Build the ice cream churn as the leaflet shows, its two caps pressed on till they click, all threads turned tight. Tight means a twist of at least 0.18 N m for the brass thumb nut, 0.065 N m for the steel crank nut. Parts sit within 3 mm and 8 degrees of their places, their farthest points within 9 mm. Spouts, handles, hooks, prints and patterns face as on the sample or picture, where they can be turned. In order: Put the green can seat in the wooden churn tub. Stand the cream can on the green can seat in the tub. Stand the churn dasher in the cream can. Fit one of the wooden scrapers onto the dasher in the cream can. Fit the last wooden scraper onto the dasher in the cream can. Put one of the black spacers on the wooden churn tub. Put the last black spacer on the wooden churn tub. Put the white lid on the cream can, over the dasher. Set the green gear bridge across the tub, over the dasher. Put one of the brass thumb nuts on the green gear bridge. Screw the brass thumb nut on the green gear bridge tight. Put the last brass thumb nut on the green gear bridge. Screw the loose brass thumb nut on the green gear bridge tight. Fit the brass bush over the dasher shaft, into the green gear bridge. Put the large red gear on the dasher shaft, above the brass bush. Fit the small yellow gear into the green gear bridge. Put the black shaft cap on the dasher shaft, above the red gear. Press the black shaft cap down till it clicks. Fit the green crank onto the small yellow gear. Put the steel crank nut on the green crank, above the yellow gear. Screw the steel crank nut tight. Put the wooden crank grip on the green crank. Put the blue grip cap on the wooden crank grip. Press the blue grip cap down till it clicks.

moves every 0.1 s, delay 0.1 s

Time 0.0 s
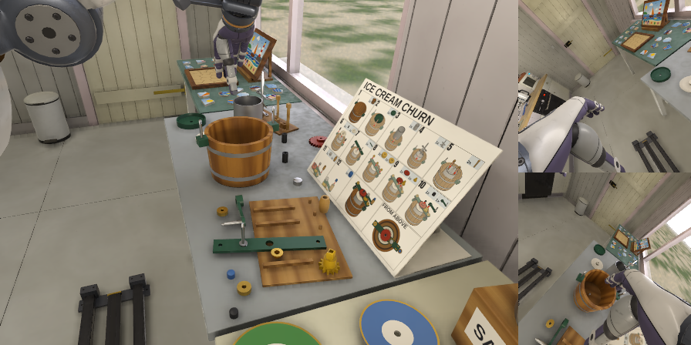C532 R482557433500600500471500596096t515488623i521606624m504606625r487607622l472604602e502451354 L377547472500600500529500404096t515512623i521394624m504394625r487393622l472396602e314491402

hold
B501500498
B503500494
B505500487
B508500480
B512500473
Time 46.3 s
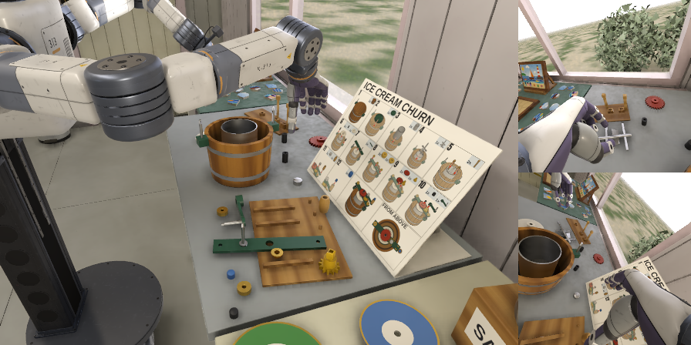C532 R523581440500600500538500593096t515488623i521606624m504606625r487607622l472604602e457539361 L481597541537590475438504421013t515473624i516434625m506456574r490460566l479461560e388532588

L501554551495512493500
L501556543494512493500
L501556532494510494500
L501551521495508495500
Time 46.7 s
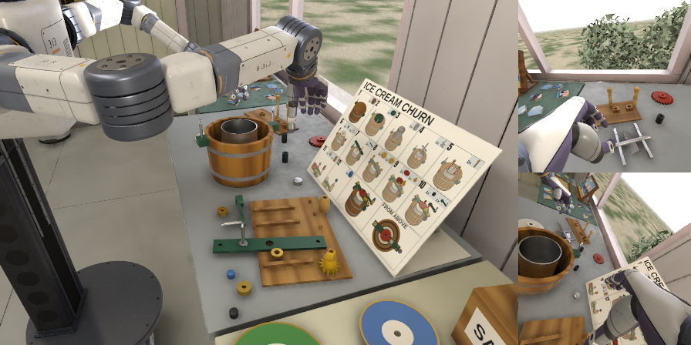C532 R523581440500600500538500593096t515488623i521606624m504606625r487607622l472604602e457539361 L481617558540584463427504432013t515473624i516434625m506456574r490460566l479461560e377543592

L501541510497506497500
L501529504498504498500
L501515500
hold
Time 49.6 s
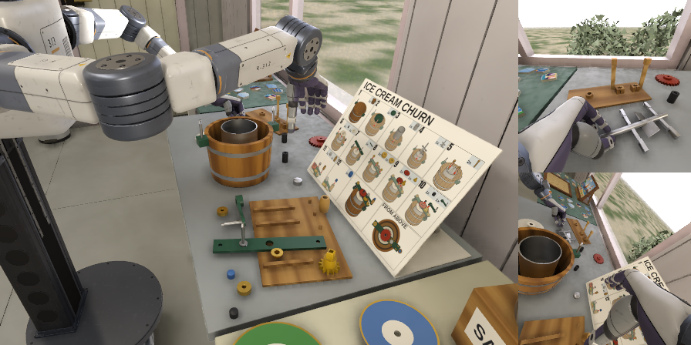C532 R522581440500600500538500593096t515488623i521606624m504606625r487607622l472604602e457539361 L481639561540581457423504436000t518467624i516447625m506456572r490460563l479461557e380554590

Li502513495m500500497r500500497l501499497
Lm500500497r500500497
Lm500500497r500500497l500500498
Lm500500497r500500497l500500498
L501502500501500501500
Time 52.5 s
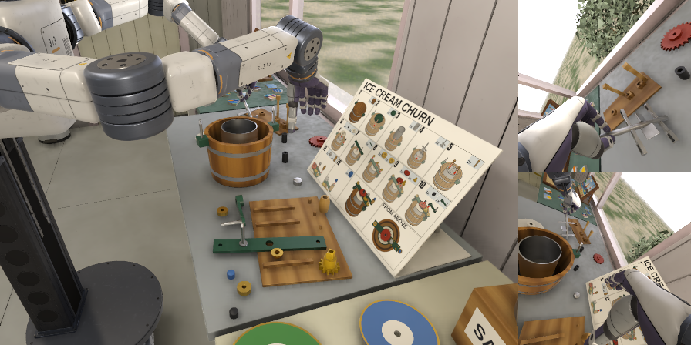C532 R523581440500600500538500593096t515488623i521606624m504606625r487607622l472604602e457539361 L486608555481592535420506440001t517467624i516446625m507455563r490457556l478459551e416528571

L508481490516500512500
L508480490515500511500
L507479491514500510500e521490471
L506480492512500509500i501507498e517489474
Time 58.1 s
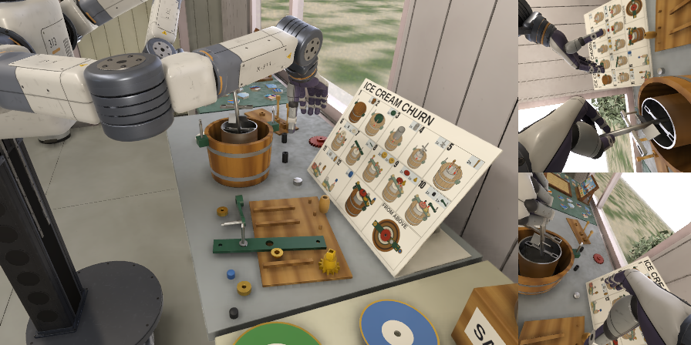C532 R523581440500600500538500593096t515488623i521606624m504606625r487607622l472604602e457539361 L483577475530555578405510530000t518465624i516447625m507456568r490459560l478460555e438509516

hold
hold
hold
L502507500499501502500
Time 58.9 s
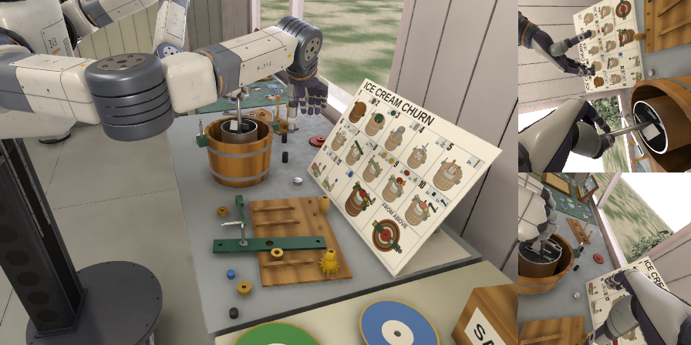C532 R523581440500600500538500593096t515488623i521606624m504606625r487607622l472604602e457539361 L485583475528557578405505530000t517465624i516447625m507456568r490459560l478460555e440514516

L499527500e509529502
L500526500e507528503
L500525500e506528503
L500524500e505526502
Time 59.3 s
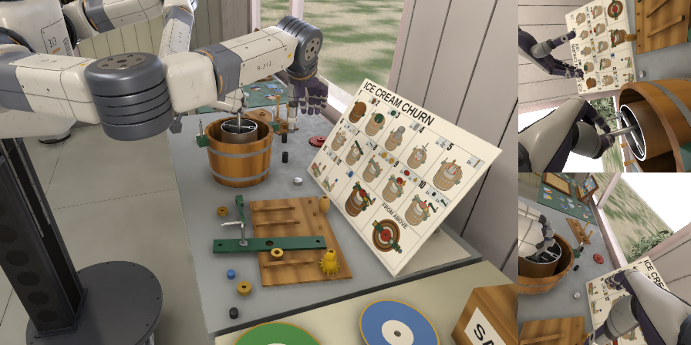C532 R523582440500600500538500593096t515488623i521606624m504606625r487607622l472604602e457539361 L485594475528557577405505530000t517465624i516447625m507456568r490459560l478460555e443525517

L500519500
L500511500
hold
hold
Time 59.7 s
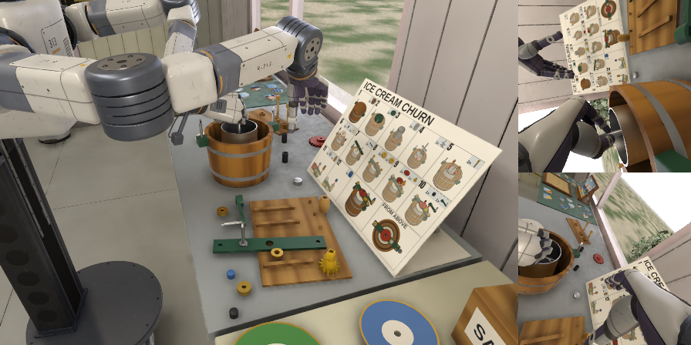C532 R523581440500600500538500593096t515488623i521606624m504606625r487607622l472604602e457539361 L485599475528557578405505530000t517465624i516446625m507456568r490459560l478460555e444530517

Lt501495499i500505499
Lt500498500i500502500
Lt500501500i500499500
Lt500504500i500497499
Lt500505499i499495499
Lt499509500i499488500m500500502r500500502l500500502
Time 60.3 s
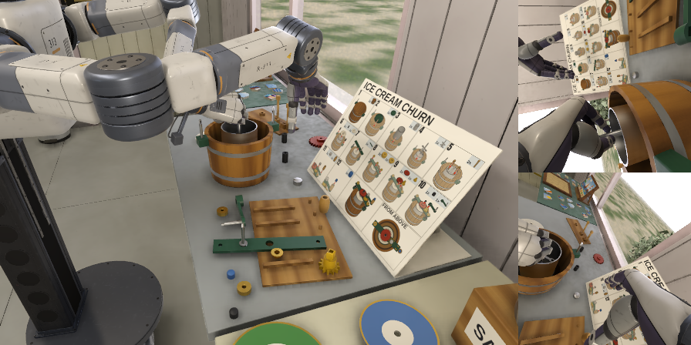C532 R523581440500600500538500593096t515488623i521606624m504606625r487607622l472604602e457539361 L485599475528557577405505530002t517468624i516445625m507456568r490459560l478460555e444530517

Lt499505500m500501503r500500503
Lt498502500m500501504r500500503l500500503
Lt499500500
Lm500500502r500500502
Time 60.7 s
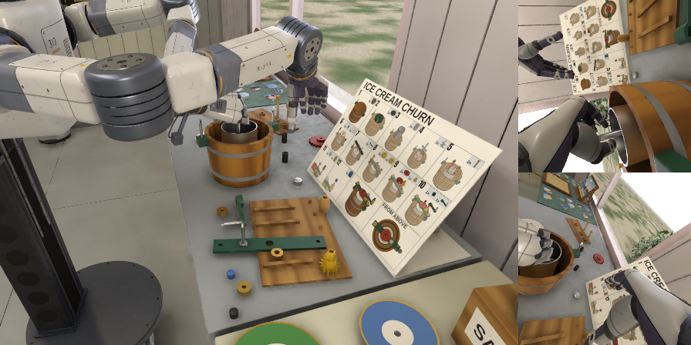C532 R523581440500600500538500593096t515488623i521606624m504606625r487607622l472604602e457539361 L485599475528557577405505530013t516473624i515434625m507457572r490459563l478460557e444530517

L500498500m500499502l501500501
L500489500r500500502
L500477501r500501501
L501463503499500500500r500501501l500501501
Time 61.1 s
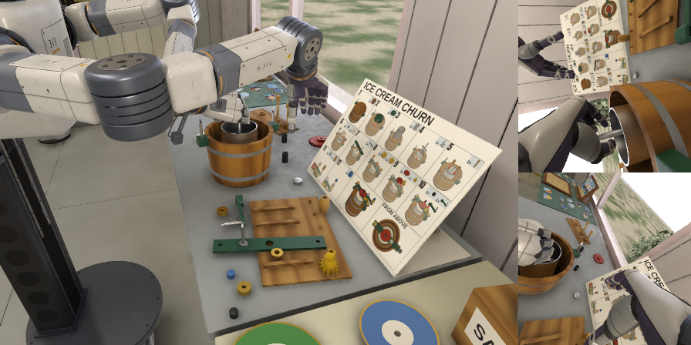C532 R523581440500600500538500593096t515488623i521606624m504606625r487607622l472604602e457539361 L485596475528557577405505530014t515474624i515433625m507456574r490459565l479460559e443528518

L502458509498501501500
L509468528495501501500e487477538
L516487550493502502500i500501500e482486557
L521503564491502503500t500499500e477497567
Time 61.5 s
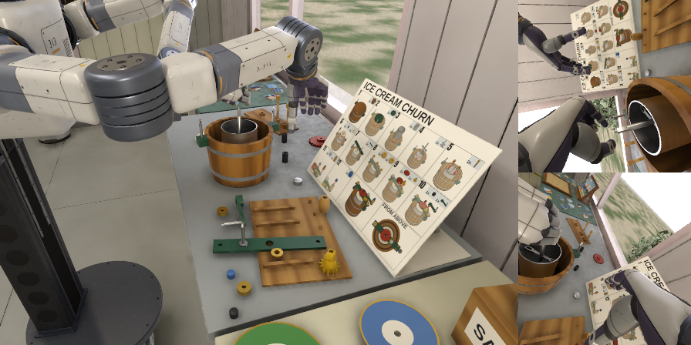C532 R523581440500600500538500593096t515488623i521606624m504606625r487607622l472604602e457539361 L487583481528560575405505531014t515474624i515433626m507456574r490460566l478461560e439520531

L522509568490502503500e472503569
L522510567489502503500e467507567
L521509566489502503500e464509561
L521510565490502503500e463511555
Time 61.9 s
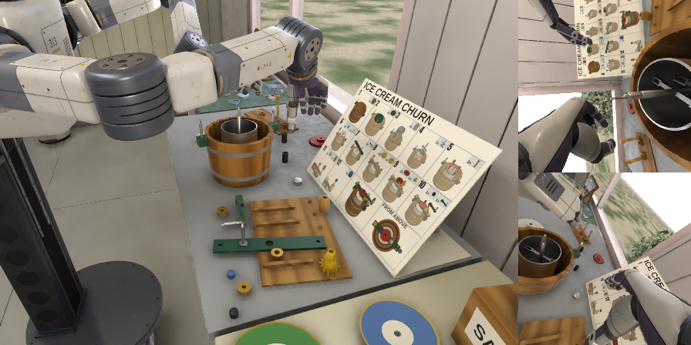C532 R523582440500600500538500593096t515488623i521606624m504606625r487607622l472604602e457539361 L494586502527569567406505533013t516473624i515434626m507456574r490460566l478461560e431521550

L521510567490502503500e462511548
L521510566490503503500e464511540
L522510566490503503500e466511534
L522510565490503503500e472511526
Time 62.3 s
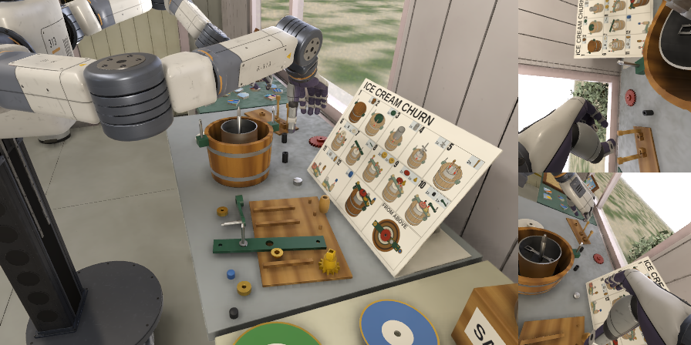C532 R523582440500600500538500593096t515488623i521606624m504606625r487607622l472604602e457539361 L502590527526579556406505535013t516473624i515434626m507456574r490460566l478461560e417525569

L521511565490502503500e477510520
L521511565490502503500e483508514
L520513563490502503500e491507508
L518517555491502503500
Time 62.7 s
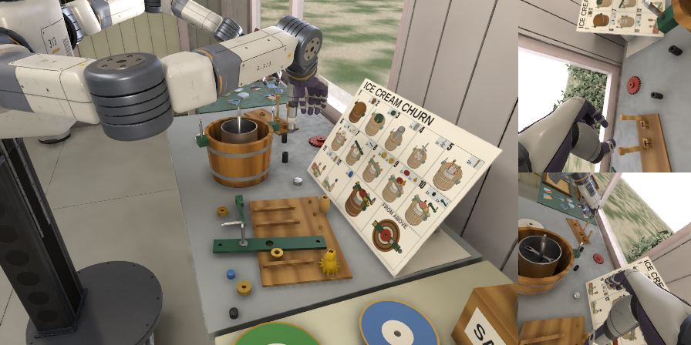C532 R523581440500600500538500593096t515488623i521606624m504606625r487607622l472604602e457539361 L511595554523587543407506537013t516473624i515434626m507456574r490460566l478461560e407529578

L515522543492502502500
L509525527495502502500
L505524514497501501500
L502515503
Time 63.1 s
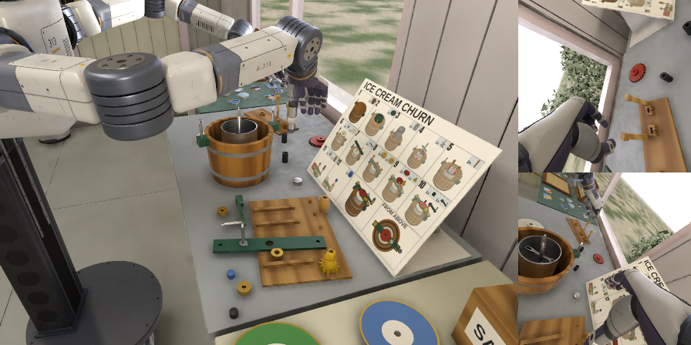C532 R523581440500600500538500593096t515488623i521606624m504606625r487607622l472604602e457539361 L516604569521592534408506539013t515473624i515434626m507456574r490460566l478461560e409534578

L500507500
L500500499
hold
hold
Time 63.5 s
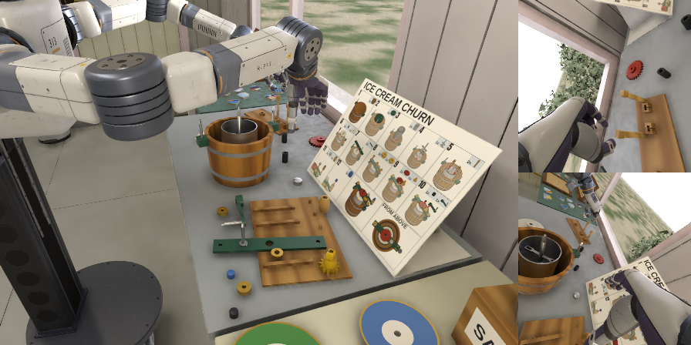C532 R523581440500600500538500593096t515488623i521606624m504606625r487607622l472604602e457539361 L516606569521592534408506539013t515473624i515434626m507456574r490460566l478461560e409535578

L501505500499493500500
L501509500499487500500
L501514499500489500500e508501494
L501516500t499496500i500505500
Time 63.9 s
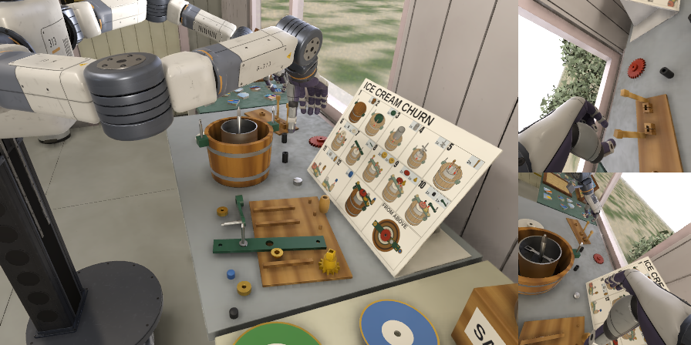C532 R523581440500600500538500593096t515488623i521606624m504606625r487607622l472604602e457539361 L516608569518592535405507532013t515473624i515434626m507456574r490460566l478461560e410535577

L500517500
L500515500i500506500
L500509501t500497500i500506500
Lt500497500i500506500
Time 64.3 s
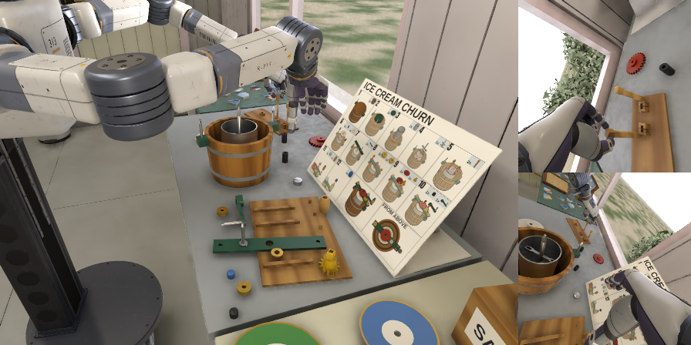C532 R523581440500600500538500593096t515488623i521606624m504606625r487607622l472604602e457539361 L516615569516592536404506527006t515469624i515440626m507456574r490460566l478461560e412538576

L500500500t500497500i501506500
Lt501499500i501504499
Lt501494498i501506497m500500498r500500498l500499498
R499497502500503500500 L500495501m500500497r500500497l501500497
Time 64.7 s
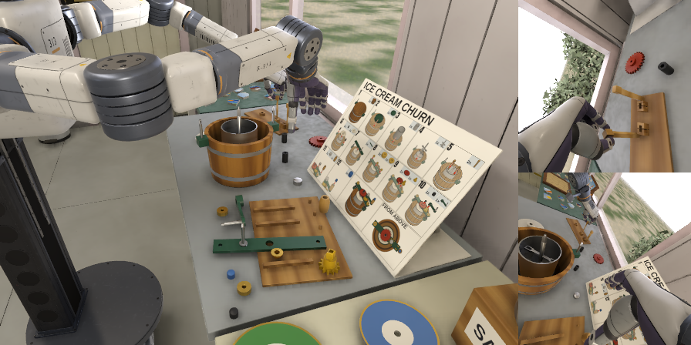C532 R523581440500600500538500593096t515488623i521606624m504606625r487607622l472604602e457539361 L516615569517592536404507528004t515469625i516444626m507456574r490460566l478461559e412538576

R498491506500509500500 L500486501t501491498i501507498m500500497r500500497l501499497
R496489513500515500500 L499474498500502501500m500500497r500500497l501499498
R493492521500519500500 L497465493501507502500t501493499m500500497r500500497l500500498
R491501523500520500500 L494460481503515503500m500500497l500500498
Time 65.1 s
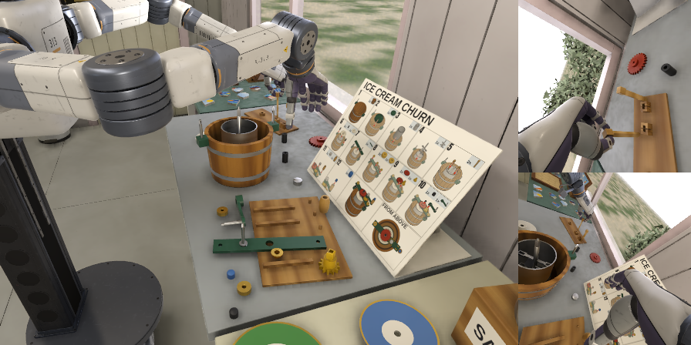C532 R522579443500600500550500587096t515488623i521606624m504606625r487607622l472604602e457536361 L516609569516592536404506529003t515467624i516443626m507456570r490460562l479460556e410534577

R494508519500518500500 L490459467505521505500e493475501
R496511511500513500500 L485463451507525505500m500500497r500499498l500499499
R499507504 L481470440508526505500
L479477434508527504500
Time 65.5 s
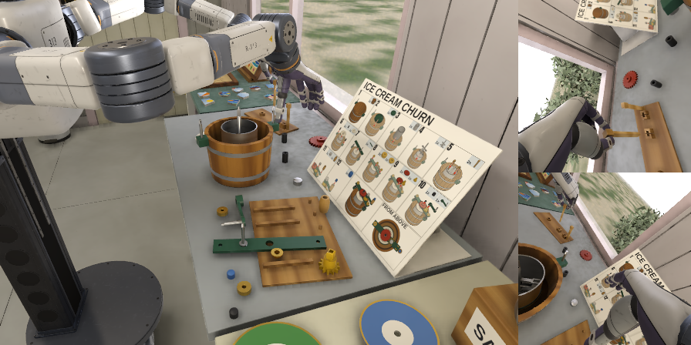C532 R520581449500600500566500575096t515488623i521606624m504606625r487607622l472604602e458534363 L513596559521591537413499550003t515468625i516444626m507456567r490460560l479460554e408527577

L479480433508527504500e504484493
L479483434508527503500e507483490
L478483434509527503500e510482487
L478483434509527502500e511485486
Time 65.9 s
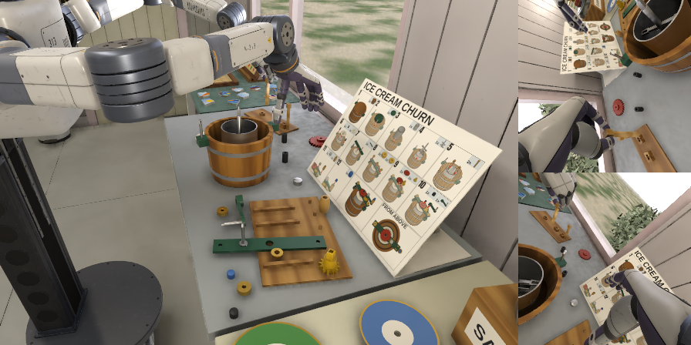C532 R520581449500600500567500574096t515488623i521606624m504606625r487607622l472604602e458534363 L504586531531587538440487579003t515468625i516444626m507456566r491459559l479459554e409520574

L478483434509527501500e513485484
L478483434508527499500e514485482
R500500500 L478483434508527498500e515485480
L478483435508527498500e517485476
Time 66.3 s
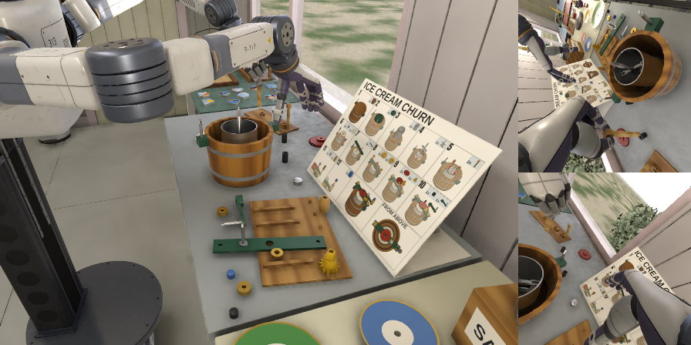C532 R520581449500600500567500574096t515488623i521606624m504606625r487607622l472604602e458534363 L496580506545582535471477593003t515468625i516444626m507456566r491459559l479459554e415514567

L478484435508527498500e518486474
L479486435508527496500e519487471
L478491435507526495500e520490469
L481504445506524495500e519497473
